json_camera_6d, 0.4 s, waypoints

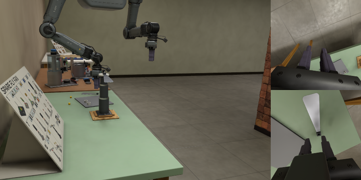R -276 -24 1704, -4 97 22, 13 -22 97, 31. L 111 -213 1627, -3 97 24, -25 22 -94, 27. Base. Camera 438, 3 -97 -23
{"right": {"position": [-0.276, -0.024, 1.704], "rotation": [-0.991, -0.063, 0.116, 0.127, -0.219, 0.968], "gripper": 0.031}, "left": {"position": [0.111, -0.213, 1.627], "rotation": [0.967, 0.090, -0.238, -0.252, 0.220, -0.942], "gripper": 0.027}, "base": [0.000, 0.000, 0.000]}

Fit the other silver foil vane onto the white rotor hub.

{"right": {"position": [-0.278, -0.021, 1.715], "rotation": [-0.996, -0.051, 0.072, 0.081, -0.227, 0.970], "gripper": 0.031}, "left": {"position": [0.111, -0.213, 1.627], "rotation": [0.967, 0.090, -0.237, -0.251, 0.220, -0.943], "gripper": 0.027}, "base": [0.000, 0.000, 0.000]}
